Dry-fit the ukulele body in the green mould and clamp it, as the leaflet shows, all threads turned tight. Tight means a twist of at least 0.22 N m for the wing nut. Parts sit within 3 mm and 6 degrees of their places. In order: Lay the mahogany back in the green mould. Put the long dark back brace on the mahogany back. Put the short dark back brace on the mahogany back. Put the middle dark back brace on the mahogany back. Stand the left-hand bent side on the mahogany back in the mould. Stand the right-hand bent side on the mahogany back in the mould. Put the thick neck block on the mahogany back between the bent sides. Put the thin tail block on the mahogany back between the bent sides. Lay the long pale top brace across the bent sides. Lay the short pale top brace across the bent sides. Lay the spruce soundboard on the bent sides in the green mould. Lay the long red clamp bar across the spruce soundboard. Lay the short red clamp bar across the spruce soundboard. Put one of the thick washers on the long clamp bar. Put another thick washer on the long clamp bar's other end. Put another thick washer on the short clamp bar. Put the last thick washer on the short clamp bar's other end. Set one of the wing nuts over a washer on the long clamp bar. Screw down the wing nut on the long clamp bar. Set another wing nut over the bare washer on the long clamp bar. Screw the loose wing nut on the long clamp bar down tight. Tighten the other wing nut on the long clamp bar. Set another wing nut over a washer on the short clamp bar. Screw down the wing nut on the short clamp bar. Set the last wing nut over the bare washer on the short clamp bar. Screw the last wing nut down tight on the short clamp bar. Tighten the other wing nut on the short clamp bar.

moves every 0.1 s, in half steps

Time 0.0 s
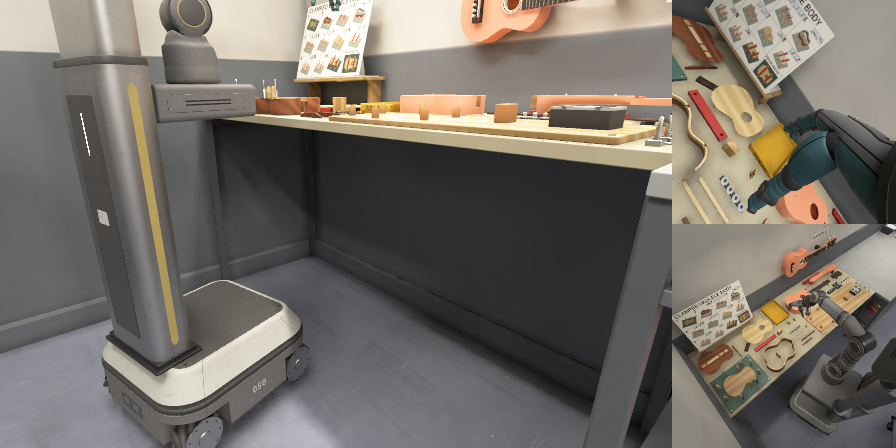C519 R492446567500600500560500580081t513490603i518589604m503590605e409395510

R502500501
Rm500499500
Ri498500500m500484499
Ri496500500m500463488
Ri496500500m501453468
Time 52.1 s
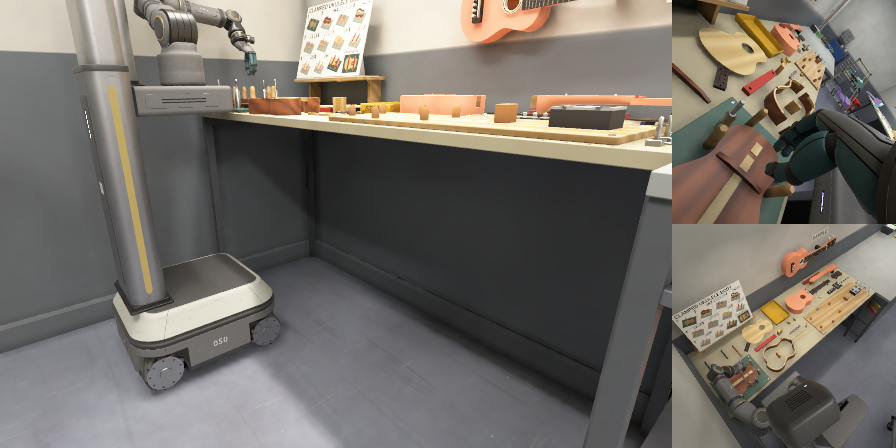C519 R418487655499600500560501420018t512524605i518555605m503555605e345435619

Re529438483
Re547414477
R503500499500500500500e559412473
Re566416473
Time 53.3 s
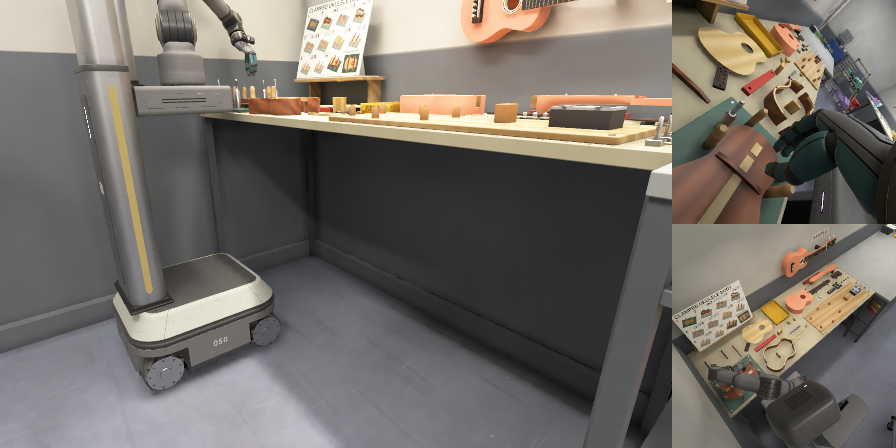C519 R418487655500600500560500420018t512524605i518555605m503555605e374407608

R500498500
hold
hold
hold
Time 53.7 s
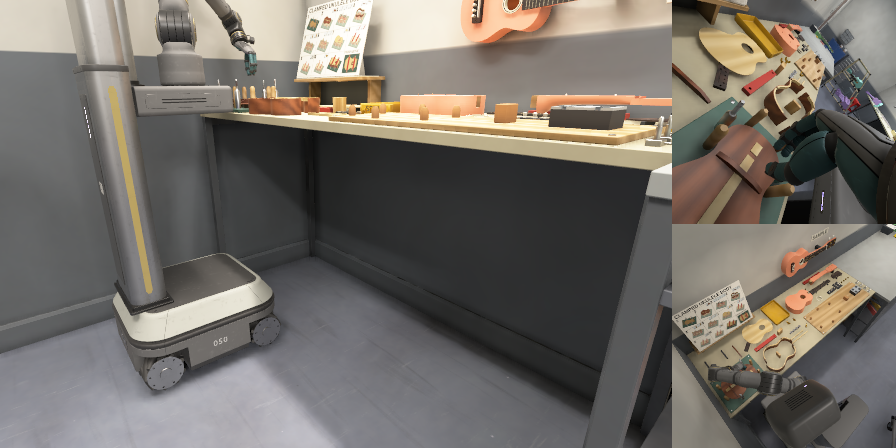C519 R418487655500600500560500420018t512524605i518555605m503555605e376406608

R529498506
R556498516500498500500
R589498527500496500500
R608498534500494500500
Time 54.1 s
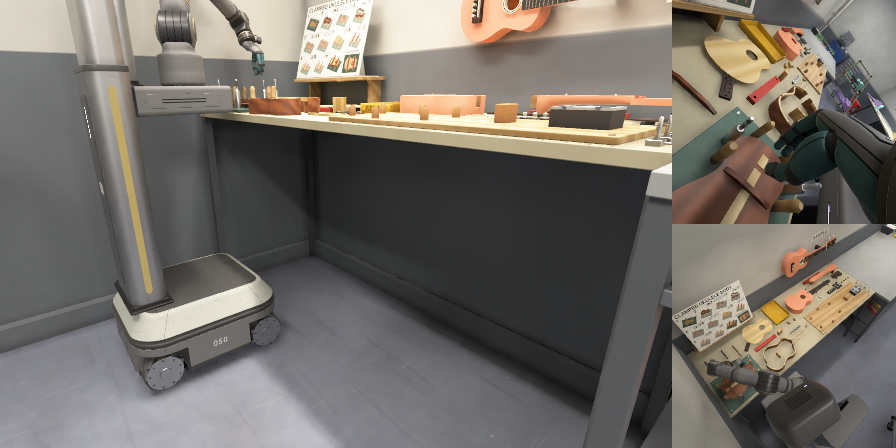C519 R427487658499600500561500421018t512524605i518555605m503555605e378408611

R622496538500494500500
R627496538501494498500
R630496538501494498500
R628498537501492498500
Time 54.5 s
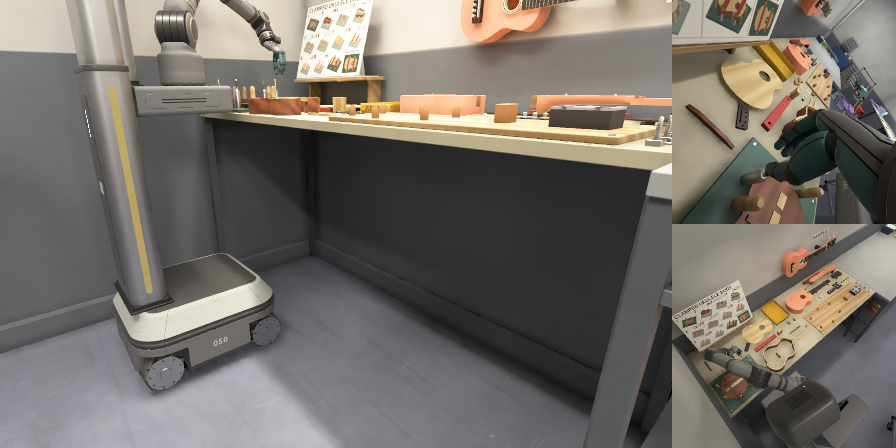C519 R447486664500600500563500423018t512524605i518555605m503555605e386415619

R622506535
R609520532500494500500
R589540527
R569560521503496499500
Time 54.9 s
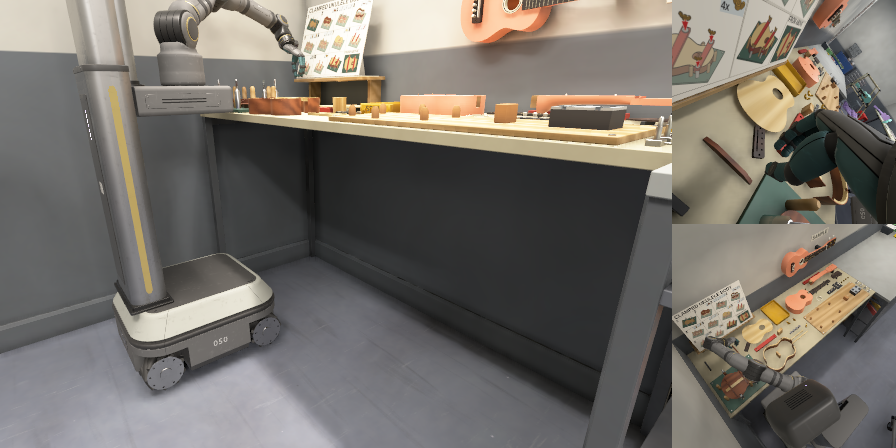C519 R464490669499600499566500425018t512524605i518555605m503555605e397426626

R545582514
R528598508
R513596501
R506582499
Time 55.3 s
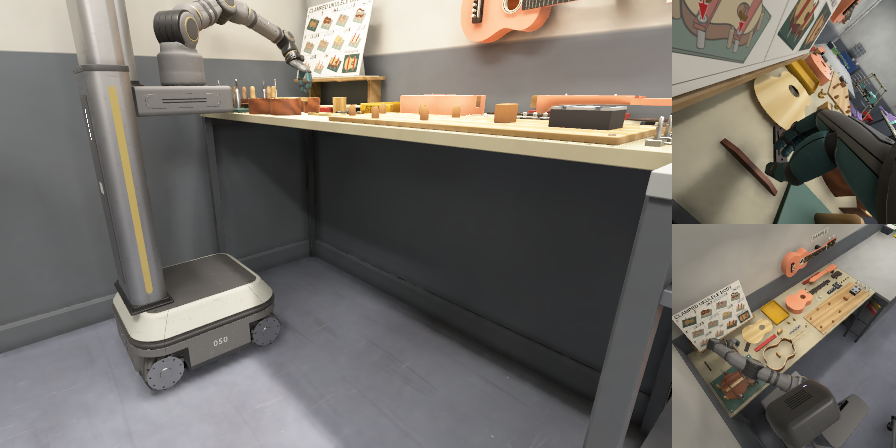C519 R469505671500600500566500425018t512524605i518555605m503555605e402436629

R501552498
R501526498
hold
hold
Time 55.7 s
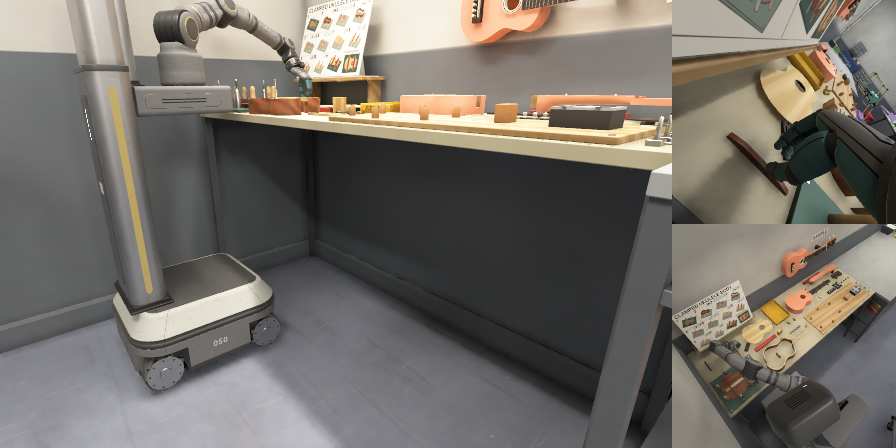C519 R469510670500600500566500425018t512524605i518555605m503555605e402438630

hold
R501510498
R501520498498498499500
R501532498
R501538498
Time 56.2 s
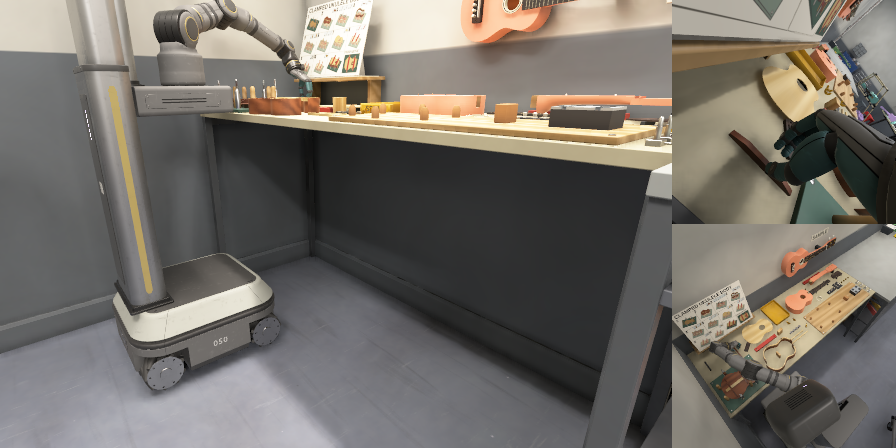C519 R469512670500600500567500425018t512524605i518555605m503555605e402440631

R501536498
R501530498
R501518498
hold
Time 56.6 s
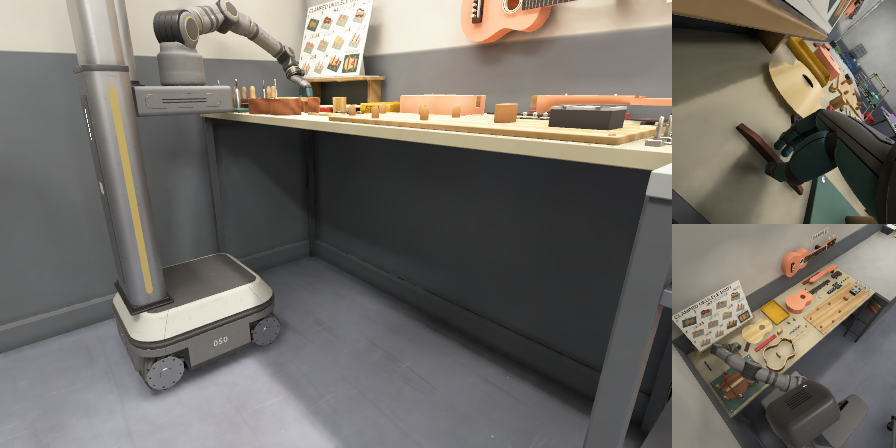C519 R469518670500600500567499426018t512524605i518555605m503555605e403443631

hold
hold
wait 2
Rt500503500i500497500m500497500
Rt500506500i500494500m500495500
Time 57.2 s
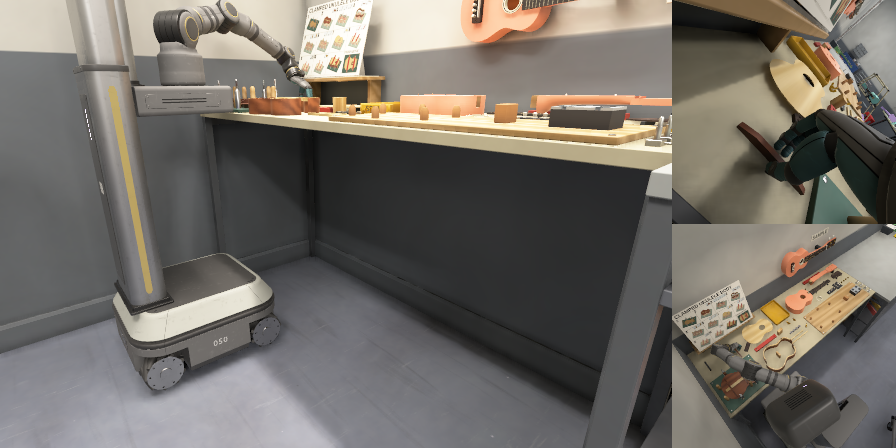C519 R469518670500600500567499426015t513525605i518553606m503553606e403443631

R499500497m500494500
Rt500505500i500494500m500494500
Rt500505500i500494500m500494500
Rt500502500i500494500m500494500
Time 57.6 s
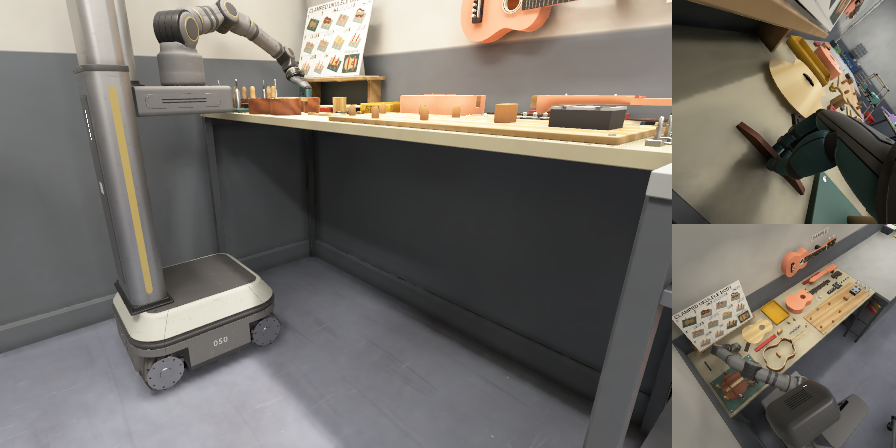C519 R469518670500600500567499426005t513530605i518548606m503547606e403442631

Rt500504499i500497499m500499499
Rt501509497i499496497m500499498
Rt501511496i499496497m500499498
Rt501511497i500494498m500496499
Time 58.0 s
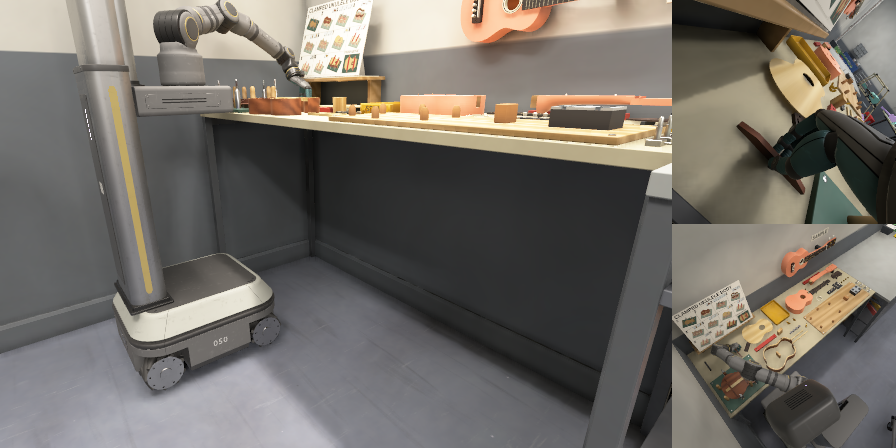C519 R469518670500600500567499426004t513531605i517548605m503547605e403443631

Rt501509497i500492498m500495498
hold
hold
hold
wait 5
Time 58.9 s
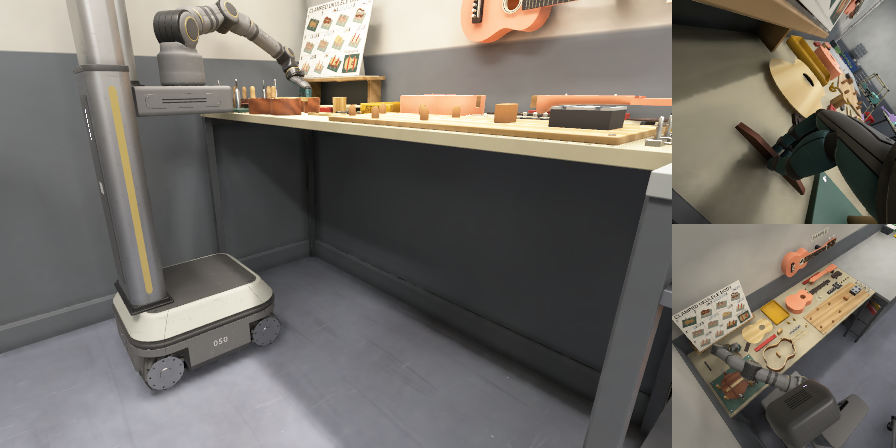C519 R469518670500600500567499426004t513530605i518546606m503546605e403443631

hold
R500498500
R500488500
R501478498
R501464498
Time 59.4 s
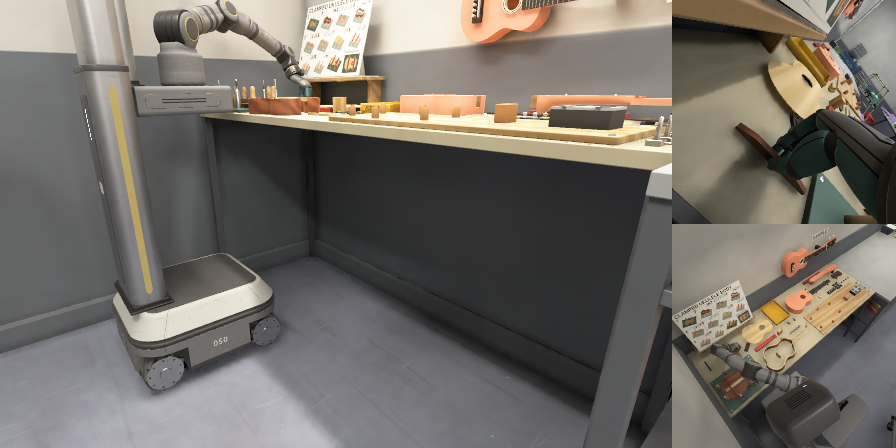C519 R469517670500600500567499426004t513530605i518546606m503546605e402442631

R501458498
R502464501
hold
R501490498
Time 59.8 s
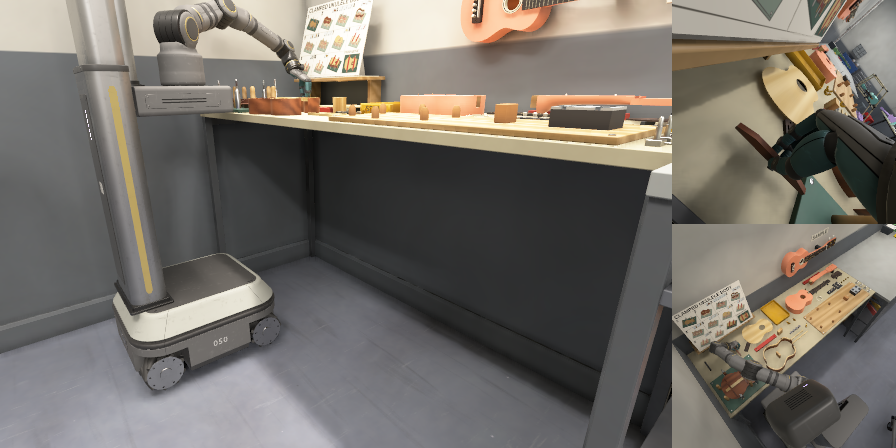C519 R469512670500600500567499426004t513530605i518546606m503546605e402439631

hold
hold
Rm501497499
R493486493
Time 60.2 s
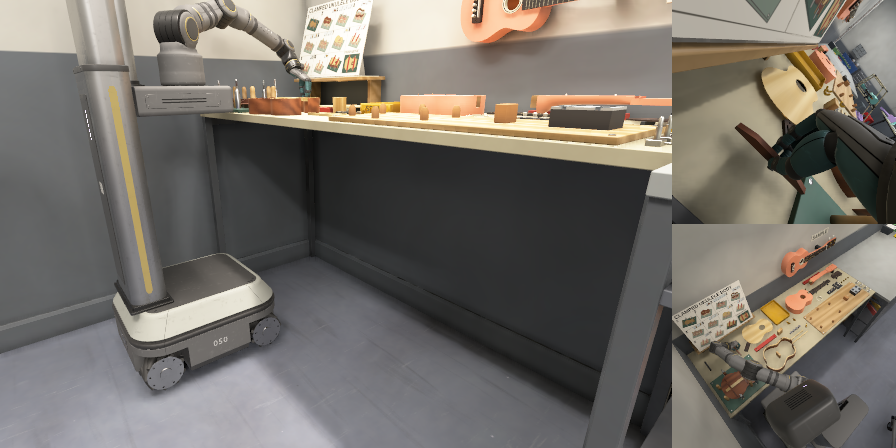C519 R469511670500600500567499426004t513530605i518546606m503546605e402439630

R473462483498496499500
R451434470498494496500
R432410458495492492500
R417400451495490492500
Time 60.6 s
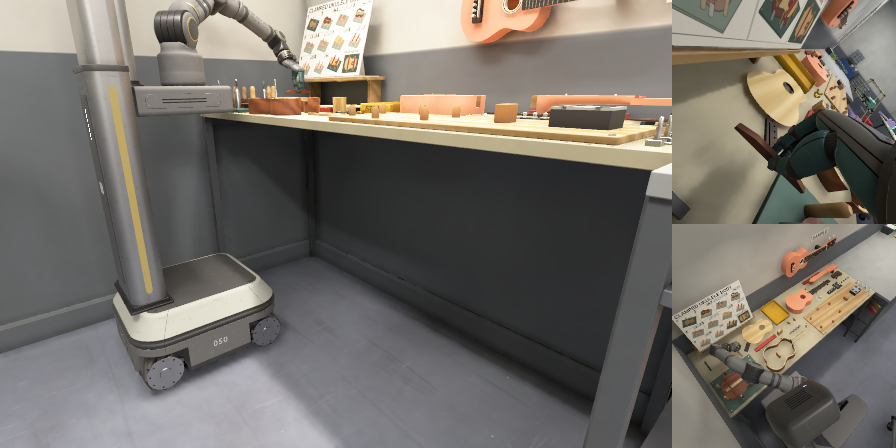C519 R461501666503600498569497428004t513530605i518546606m504547606e395428628

R407400449494490491500
R398414451494492491500
R392436457494494491500
R390468461493498493500
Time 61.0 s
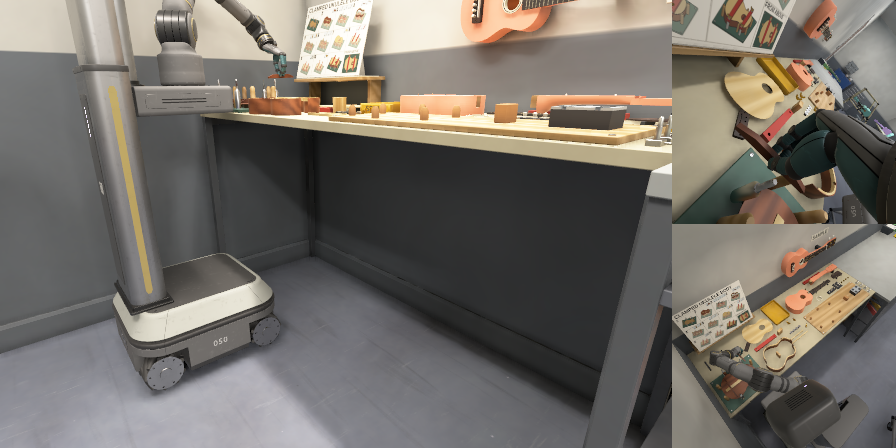C519 R444488659508600496572491432004t513530605i518546606m504547606e382413617

R392504462493502493500
R401540458491508495500
R413574451490514494500
R433590452489518495500
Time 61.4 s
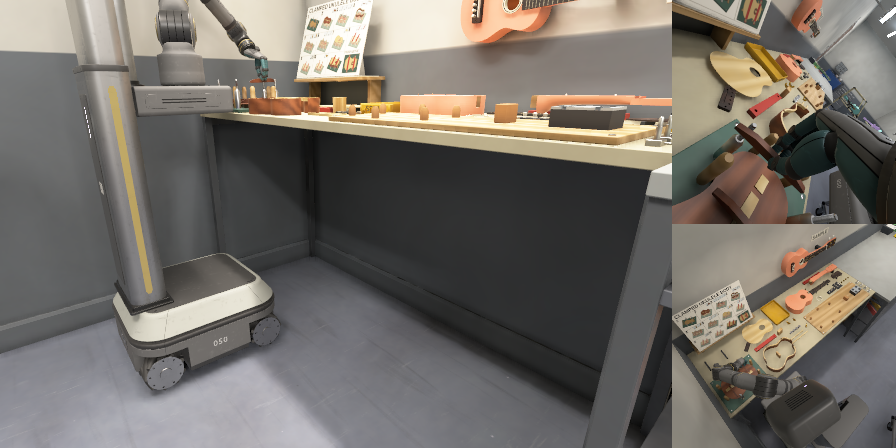C519 R428494652512599491569485429004t513530605i518546606m504547606e374410613

R455592458490518496500
R477572469492516497500
hold
R498518492
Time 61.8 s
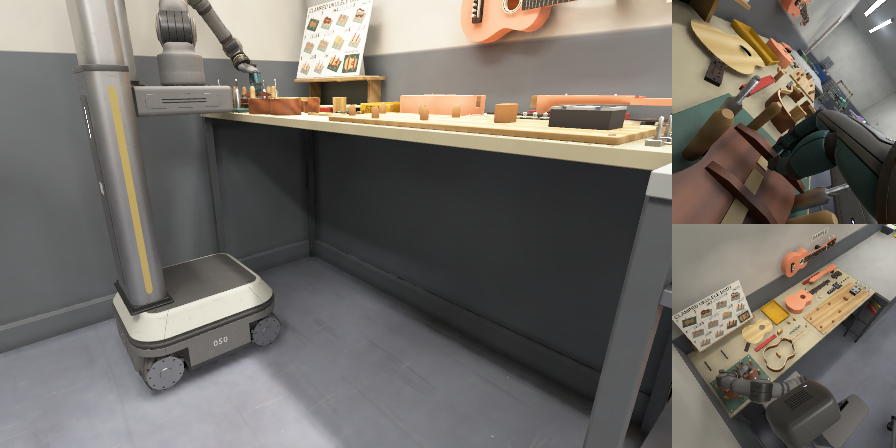C519 R424505647513598486563481424004t513530605i518546606m504547606e371415617

hold
hold
hold
R503506499497504501500
R502512501496506500500
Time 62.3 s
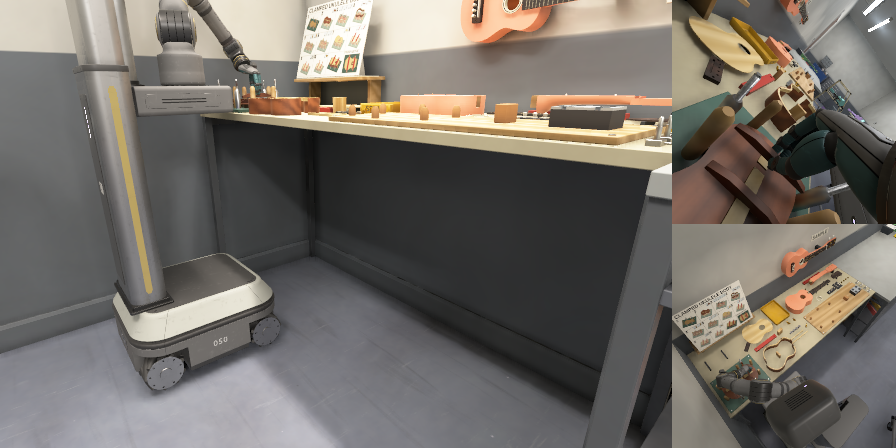C519 R424506647512598485562481424004t513530605i518546606m504547606e371415618

R502520501
R502522501
R501522498
R500516500
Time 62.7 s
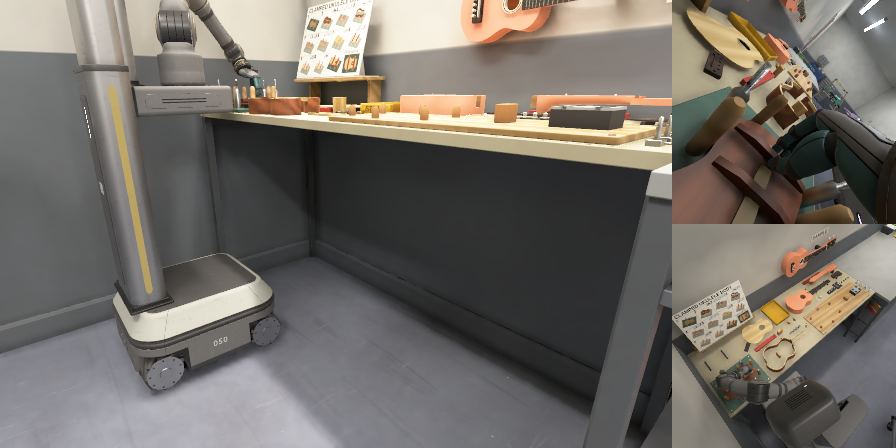C519 R424509647512598483560479423004t513530605i518546606m504547606e371418621

R498510503
R497506505501500503500
R501504503509500508500
R504502498518500516500
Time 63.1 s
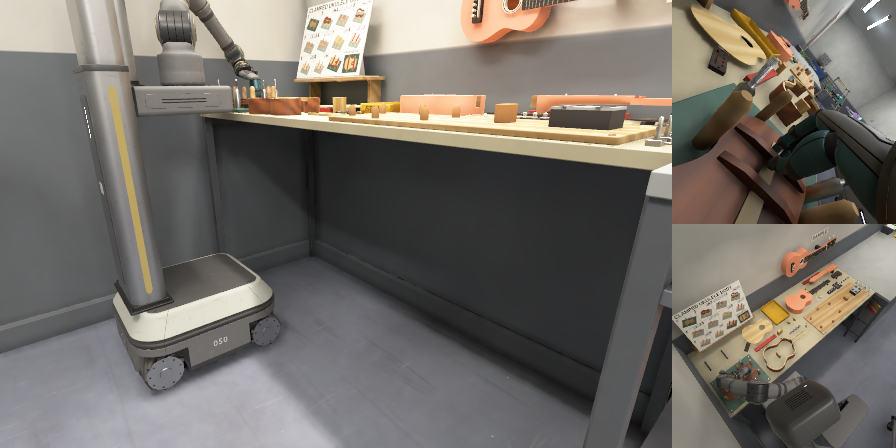C519 R423511648511598484561481423004t513530605i518546606m504547606e372419621

R507502493525500520500
R508502491527500521500
R507500493521500515500
hold
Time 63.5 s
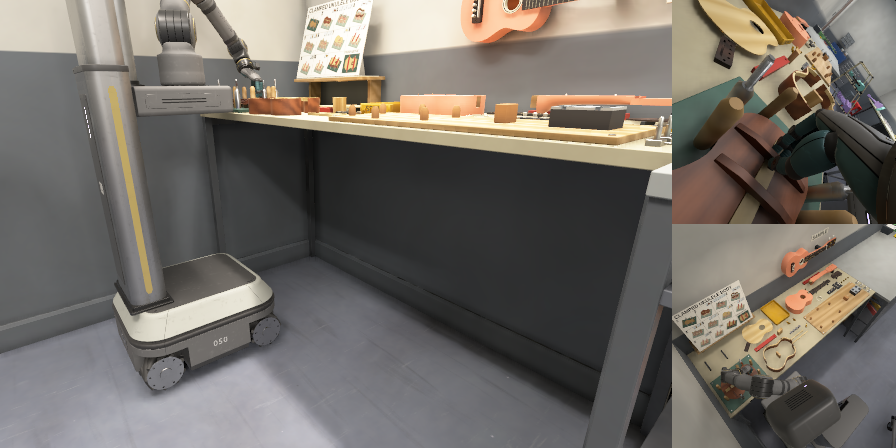C519 R424511647500600499562499421004t513530605i518546606m504547606e375413617

hold
hold
R501500498
hold
Rt501505499i500497499m500498499
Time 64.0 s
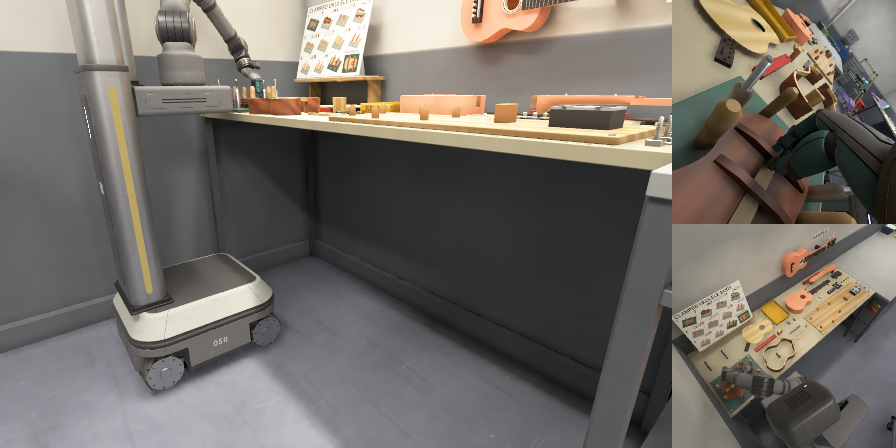C519 R424511647499600500562501421004t513530605i518546606m504547606e376412616

Rt500501500i500501500m500499500
Rt500499500m500501500
Rt500499500i500502500m500502500
Rt500498500i500502500m500503500
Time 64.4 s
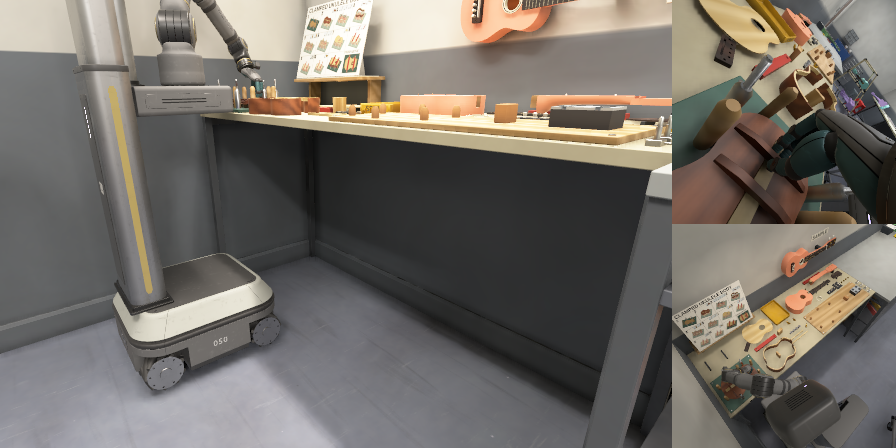C519 R424511647499600500562501421006t513529605i518548606m504548606e376412616

Rt500497500i500503500m500503500
Rt500494500i500507500m500507500
Rt500497499m500505499
hold
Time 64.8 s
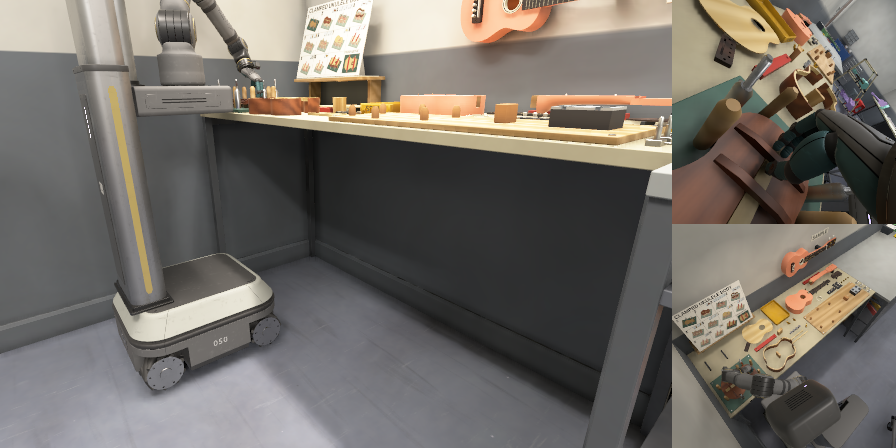C519 R424511647499600500562500421017t512524605i518554606m504554606e376412616

Ri500501500
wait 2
R503492499
R503478499
R503456499
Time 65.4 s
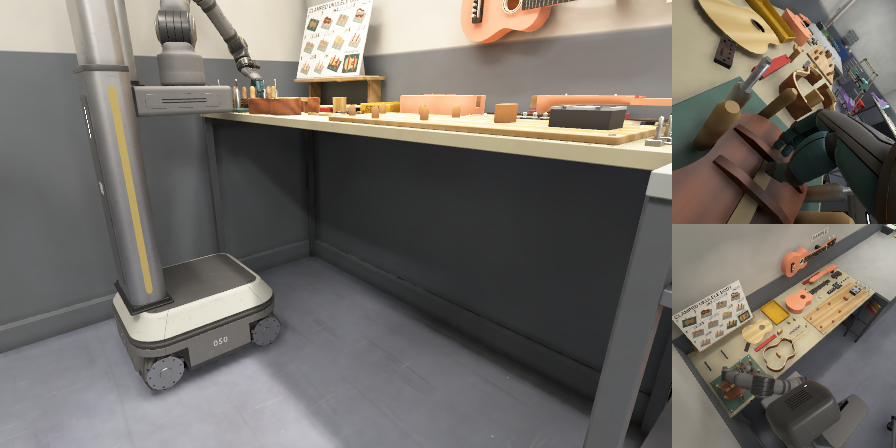C519 R424510647499600500562501421018t513524604i518555606m504555605e376412615

R501432498
R501414498
R501402498
R503406499
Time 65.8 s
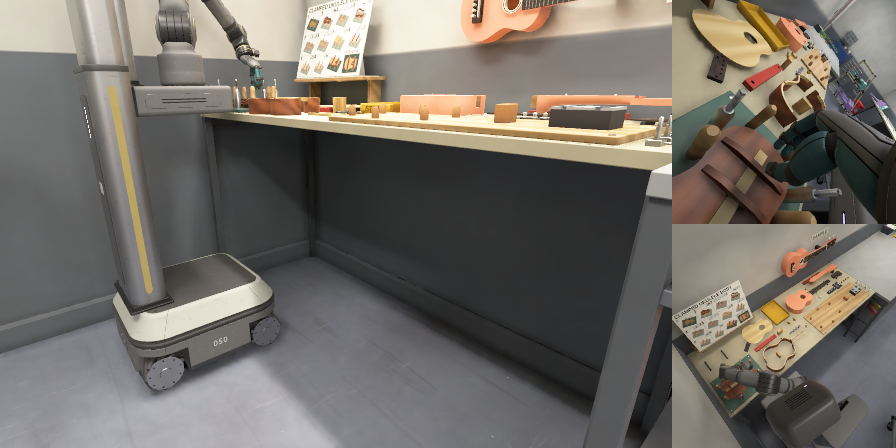C519 R424498647499600500562501421018t513524604i518555606m504555605e376406608

R503420499
R504444498
hold
R501486498
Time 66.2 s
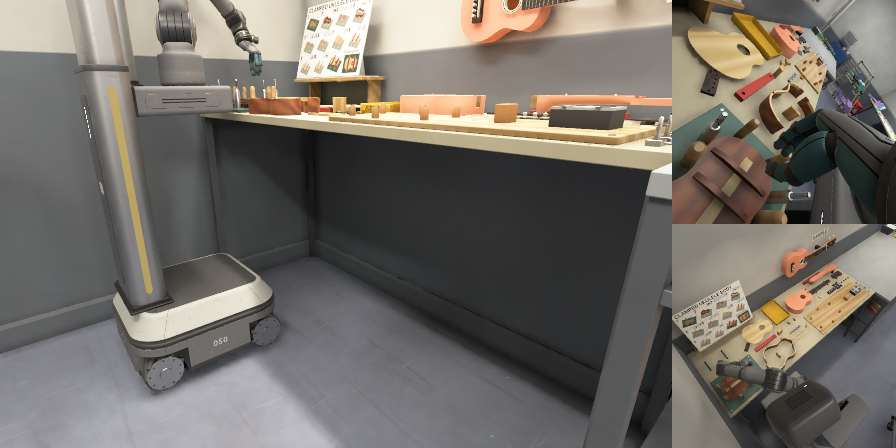C519 R424487647499600500562501421018t513524604i518555606m504555605e378403603

hold
hold
hold
R531506496500490500500t500499500i500501499m500501500
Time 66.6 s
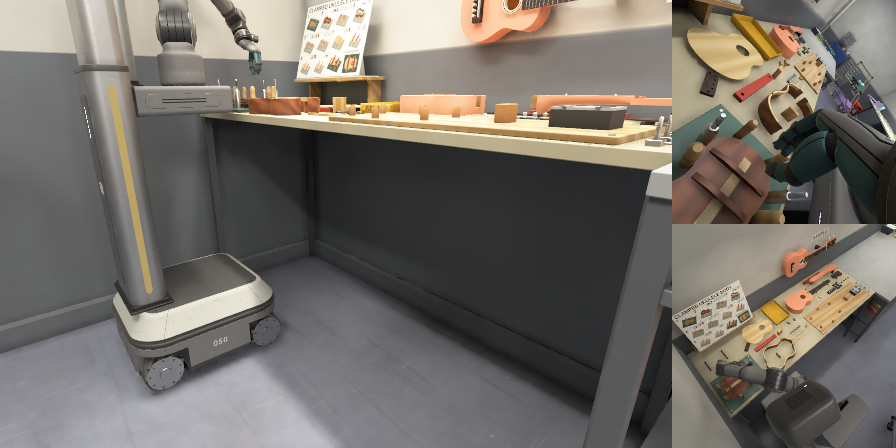C519 R424487647499600500562501421018t513524604i518555606m504555605e378403603

R563510489500478500500
R599516481500464500500
R621520476500454500500
R634522473500448500500
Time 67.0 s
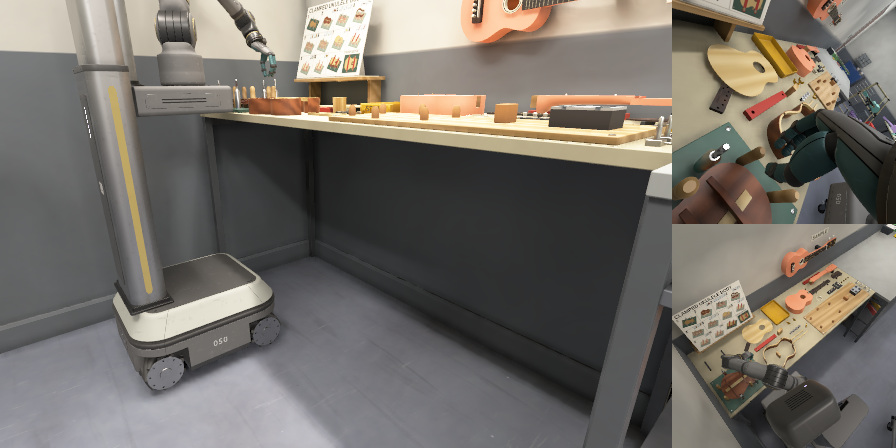C519 R439490644499600500576501435020t512523604i518556605m504556605e380403603

R639522473500446500500
R640522471501446498500
R640524471501446498500
R640524471501446498500
